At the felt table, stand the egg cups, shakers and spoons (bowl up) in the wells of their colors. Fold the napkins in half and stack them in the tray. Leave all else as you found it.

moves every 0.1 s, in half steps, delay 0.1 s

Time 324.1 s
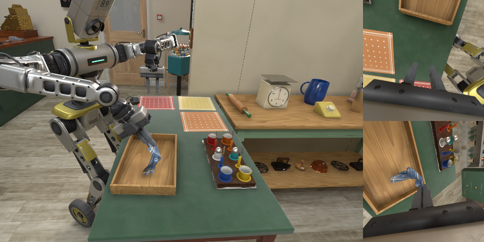C527 R477593391559581501581441501002e375535385 L464583493500600500400500500031e481530563

R500456500e500456500 L500456500e500456500
R500458500e500456500 L500458500e500456500
R500458500e500458500 L500460500e500458500
R500460500e500460500 L500460500e500460500
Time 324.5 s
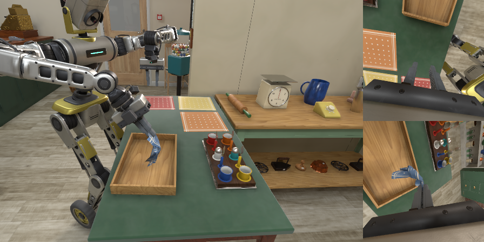C527 R477584391559581501581441501002e375526385 L464573493500600500400500500031e481520563

R500462500e500460500 L500462500e500460500
R500468500e502462501 L500468500e500462500
R500478500e503470499 L500478500e502472501
Le502488501
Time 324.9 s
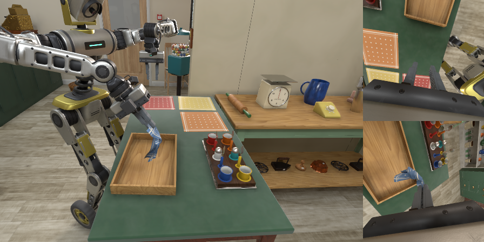C527 R477576391559581501581441501002e375517385 L464566493500600500400500500031e481512563

hold
hold
hold
hold
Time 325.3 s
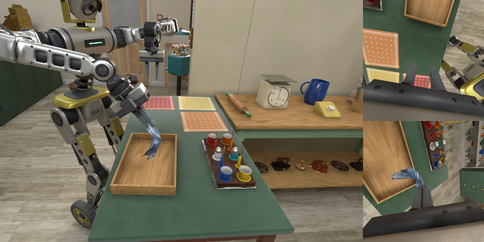C527 R477576391559581501581441501002e375516384 L464565493500600500400500500031e481510563

hold
hold
R499494508501506503500 L500504500494500499500
R498490519502510505500 L500508500487500501500
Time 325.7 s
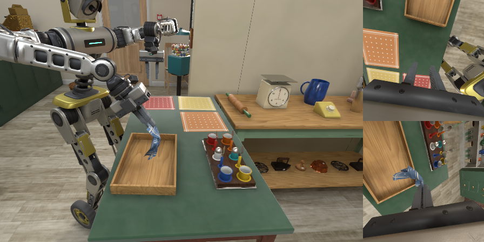C527 R477576391559581501581441500002e375516384 L464565493500600500400500500031e481510563

R496482529503516508500 L501510503480500500500
R494480534506520511500 L503512503474500500504
R495476537508522512500 L503514503471500501500
R496476540508522512500 L503516503471500501505
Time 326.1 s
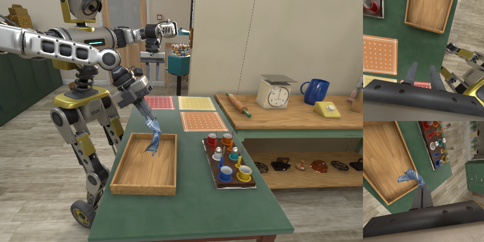C527 R476572398553585496584447488002e377512386 L465568493500599484400500499035e481514571

R495476541508522512500 L503516503471500501500
R493476541508522512500 L503514503471500501500
R493474541507522514500 L503514503471500501500
R495474541507522514500 L503514503470500498504
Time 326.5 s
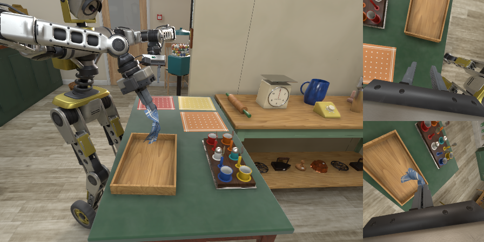C527 R475567406544589493585456471002e382507389 L465571494500593463400500499036e478520584

R494476543507522514500 L503512503470500498500
R493476547507524514500e528468525 L502512501471502501500
R492478549507524514500e529468528 L503512499471500501500
R491482551507524514500 L503512497471500501500
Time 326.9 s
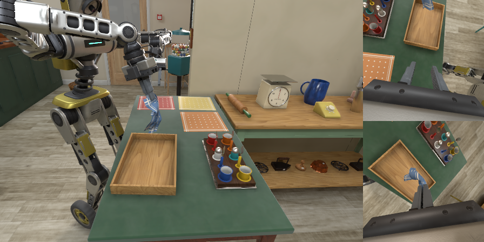C527 R474561416533594491582466454002e388501393 L466574494500583444400500500040e472526596

R491484551510524513500 L503510493471500501500
R493484551510524513500 L504508491474500500500
R492484553507524514500 L501508492474500500500
R491484555507524514500 L501508492474500500500
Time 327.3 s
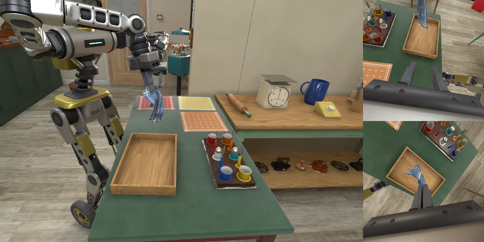C527 R472558427522597492575478438002e394496399 L467576493500570428400500500040e466531603

R491484555507524514500 L503508493474500500500
R492484553509524515500 L503508493474500500500
R492484553509524515500 L503506493473500501500
R492484553508524512500 L503506493473500501500
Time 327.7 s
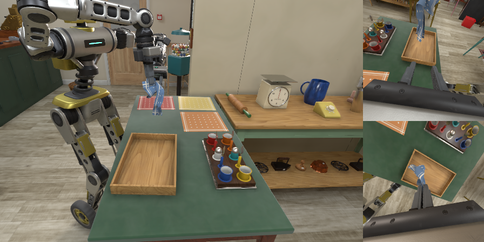C527 R470554439511599495565489424002e401493406 L467578491500554416400500500040e462534607

R493486547506522511500 L502506494478500501500
R493488541507518509500 L502506496483500499500
R495490531506512507500 L502504496485500500500
R496494520504510506500 L502502496489500500500e505498498
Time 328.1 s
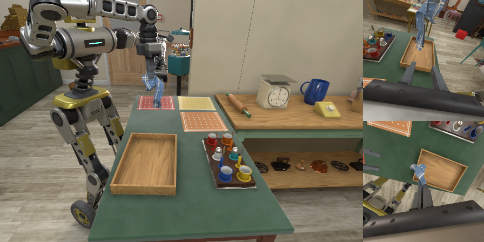C527 R468551448502600499553498415002e406491411 L468579490500541409400500500040e461536609

R498496510
R498500504
hold
hold
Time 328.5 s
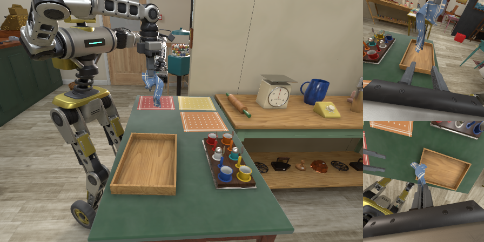C527 R468551450500600500550500414002e407490413 L468579489500538407400500500040e461535609

hold
hold
hold
hold
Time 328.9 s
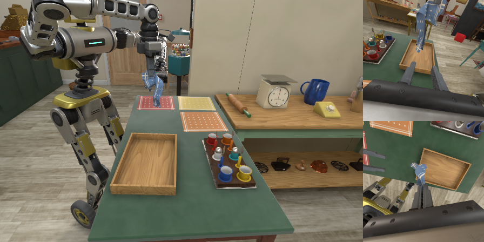C527 R468551450500600500550500414002e407490413 L468579490500538407400500500040e461535609

hold
hold
hold
Re502500501 L500502491495502496500e499520497
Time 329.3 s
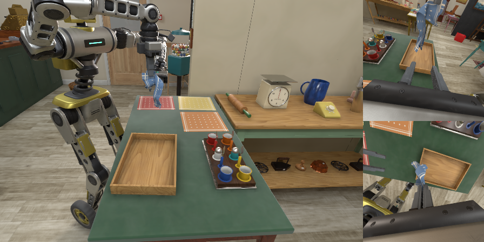C527 R468551450500600500551500414002e407490413 L468579490500538407400500500040e461535609

Re498500499 L505504485493500491497e494544498
L510506478493496486500e491560496
L513506471491494481500
L515506465488494477500
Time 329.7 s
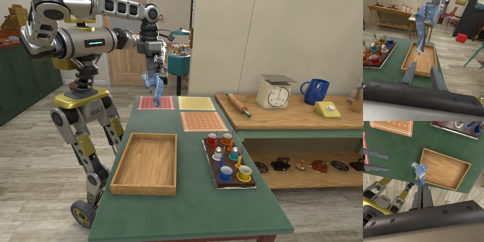C527 R468551450500600500550500414002e407491413 L469580486503533406400508499037e460543608

L516506463487494475500
L516506463487494475500
L516506463488494477497
L512506462490496483500
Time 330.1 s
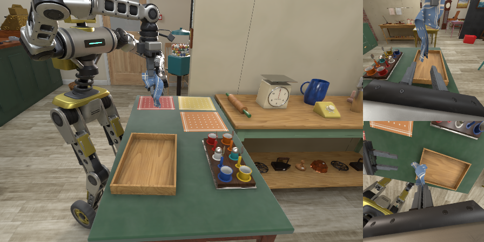C527 R468551450500600500551500414002e407491413 L472582478512523403403525494036e457560603

L510506461493496486500
L509506460
L507508459497500497500
L507506464499500497500
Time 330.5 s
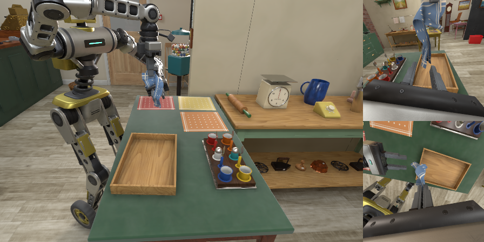C527 R468551450500600500551499414002e407491413 L474583469516517403406533490034e455571595

L505506469
L504504476
L503504482
L503502488
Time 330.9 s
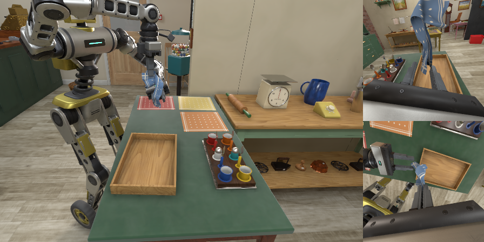C527 R468551450500600500551500414002e407491413 L475584463516517403406533490034e457575588

hold
hold
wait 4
L499500502500500500488
hold
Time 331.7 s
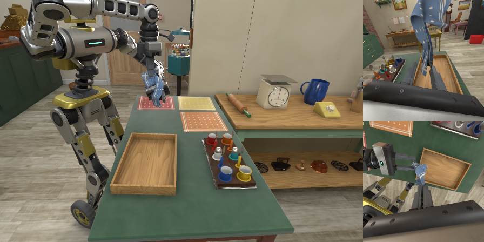C527 R468551450500600500551500414002e407491413 L476584462516517403406533490034e457575587

hold
hold
L500500500500500500491
L499500502
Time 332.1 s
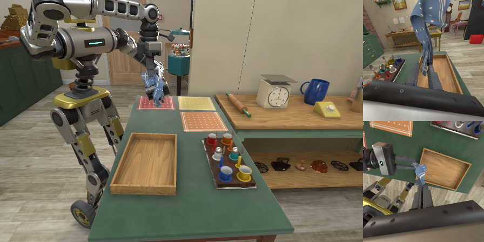C527 R468551450500600500551500414002e407491413 L475584462516517403406533490022e457575587

L499500502500500500487
hold
hold
hold
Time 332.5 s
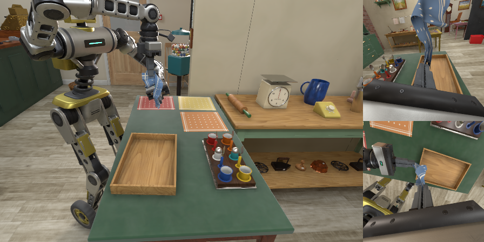C527 R468551450500600500551500414002e407491413 L475584462516517403406533490002e457575587

hold
hold
hold
hold
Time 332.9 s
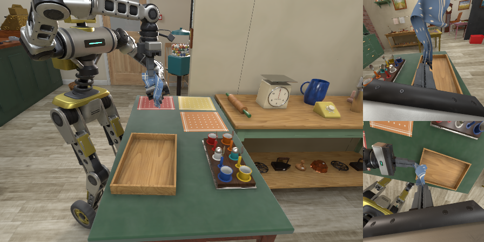C527 R468551450500600500551500414002e407491413 L475584462516517403406533490002e457575587

R502486501 L500486500
R502472501500500500528 L500472500
R500466500 L500466500
R498468499500500500539e492482508 L500468500
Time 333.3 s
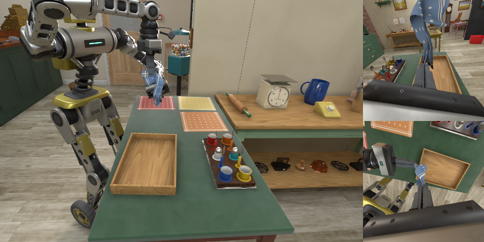C527 R468548450500600500550500414011e406490413 L475581462516517403406533490002e458574587

R492464492 L502468501
R487460484 L499468502
R483458479 L498468499
R482462481 L501470498
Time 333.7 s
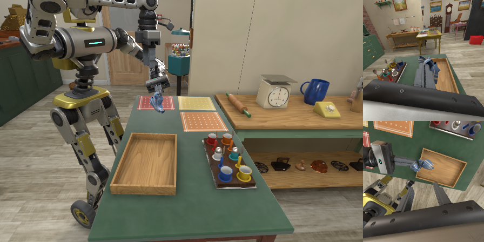C527 R467540449500600499550499414050e404486414 L475574463516517403406533490002e460572588

R490476489 L500480500
hold
hold
R500500500
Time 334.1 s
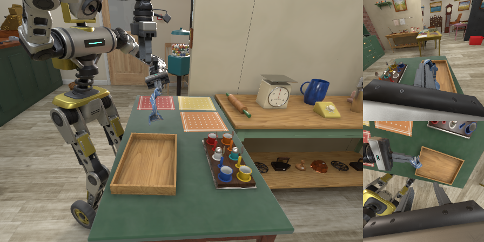C527 R464535446500600500550500414050e401485412 L475570462516517403406533490002e461570587

hold
hold
R496504494502498496500 L499496502504500500500
R491510490505498493500 L498490504511500500500
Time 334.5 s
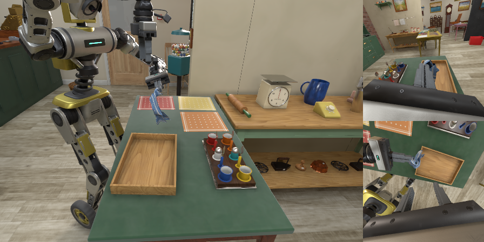C527 R464534446500600500550500414050e401485412 L475570462516517403406533490002e461570587

R488514482508498492500 L498486506519500502500
R484516478510496491500 L497484507523502503500
R483518475512494488500 L494482508524502504500
R481520474512494488497 L494480508524502504500
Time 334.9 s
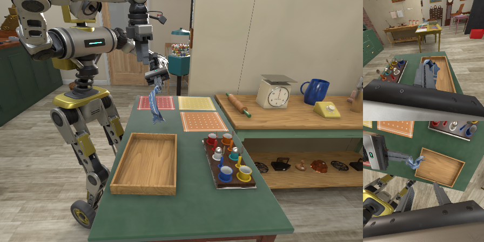C527 R462537443506600505552501415050e395487406 L475567464516528405406533494002e466564587

R481520474512496488497 L493480510527502503500
R483518475512496488500 L495480511527502503500
R483518475512494488500 L496480509524502504500
R481520474511494490500 L496480509524500504500
